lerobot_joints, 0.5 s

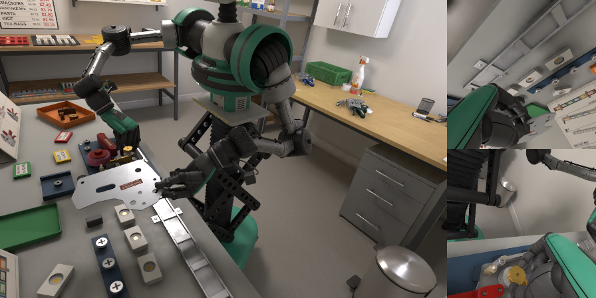R joints 87 24 -99 85 122 -68 -83, 399 23 49, 1 0 -100, -69 72 0, 15, tips 15 25 124, 15 65 126, 7 45 63, -10 43 56, -22 42 51. L joints -23 17 31 134 55 -61 165, 431 350 127, 98 -16 9, -6 19 98, 0, tips 15 -42 124, 23 -53 124, 6 -53 125, -10 -43 56, -22 -42 51. Torso joints 299. Base. Camera 632 815 537, -54 -67 -51, -81 58 10
{"right_j1.pos": 86.5, "right_j2.pos": 24.0, "right_j3.pos": -99.0, "right_j4.pos": 85.2, "right_j5.pos": 121.5, "right_j6.pos": -68.4, "right_j7.pos": -82.9, "right_grip.pos": 15, "right_thumb_x.pos": 14.8, "right_thumb_y.pos": 25.4, "right_thumb_z.pos": 124.5, "right_index_x.pos": 14.9, "right_index_y.pos": 65.3, "right_index_z.pos": 125.5, "right_middle_x.pos": 6.8, "right_middle_y.pos": 44.7, "right_middle_z.pos": 62.8, "right_ring_x.pos": -10.2, "right_ring_y.pos": 43.1, "right_ring_z.pos": 56.1, "right_little_x.pos": -22.1, "right_little_y.pos": 42.1, "right_little_z.pos": 50.9, "left_j1.pos": -23.0, "left_j2.pos": 16.6, "left_j3.pos": 30.8, "left_j4.pos": 134.4, "left_j5.pos": 54.8, "left_j6.pos": -60.8, "left_j7.pos": 164.8, "left_grip.pos": 0, "left_thumb_x.pos": 14.8, "left_thumb_y.pos": -41.8, "left_thumb_z.pos": 124.1, "left_index_x.pos": 23.4, "left_index_y.pos": -52.7, "left_index_z.pos": 124.4, "left_middle_x.pos": 5.5, "left_middle_y.pos": -53.1, "left_middle_z.pos": 125.1, "left_ring_x.pos": -9.8, "left_ring_y.pos": -43.3, "left_ring_z.pos": 55.7, "left_little_x.pos": -22.0, "left_little_y.pos": -41.8, "left_little_z.pos": 50.8, "t1.pos": 299.1, "forward.pos": 0.0, "left.pos": 0.0, "turn_left.pos": 0.0}

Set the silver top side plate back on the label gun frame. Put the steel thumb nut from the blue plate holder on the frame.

{"right_j1.pos": 85.3, "right_j2.pos": 24.2, "right_j3.pos": -99.1, "right_j4.pos": 85.0, "right_j5.pos": 120.8, "right_j6.pos": -67.5, "right_j7.pos": -83.9, "right_grip.pos": 0, "right_thumb_x.pos": 15.0, "right_thumb_y.pos": 31.6, "right_thumb_z.pos": 122.5, "right_index_x.pos": 15.8, "right_index_y.pos": 58.6, "right_index_z.pos": 123.6, "right_middle_x.pos": 6.8, "right_middle_y.pos": 44.7, "right_middle_z.pos": 63.8, "right_ring_x.pos": -10.2, "right_ring_y.pos": 42.1, "right_ring_z.pos": 57.1, "right_little_x.pos": -21.1, "right_little_y.pos": 41.1, "right_little_z.pos": 51.9, "left_j1.pos": -23.1, "left_j2.pos": 16.5, "left_j3.pos": 30.9, "left_j4.pos": 134.5, "left_j5.pos": 54.9, "left_j6.pos": -60.6, "left_j7.pos": 164.7, "left_grip.pos": 0, "left_thumb_x.pos": 24.8, "left_thumb_y.pos": -85.6, "left_thumb_z.pos": 95.1, "left_index_x.pos": 18.8, "left_index_y.pos": -33.4, "left_index_z.pos": 114.3, "left_middle_x.pos": 4.7, "left_middle_y.pos": -32.1, "left_middle_z.pos": 112.1, "left_ring_x.pos": -9.9, "left_ring_y.pos": -43.5, "left_ring_z.pos": 55.6, "left_little_x.pos": -21.7, "left_little_y.pos": -41.9, "left_little_z.pos": 50.8, "t1.pos": 299.1, "forward.pos": 0.0, "left.pos": -0.1, "turn_left.pos": 0.0}
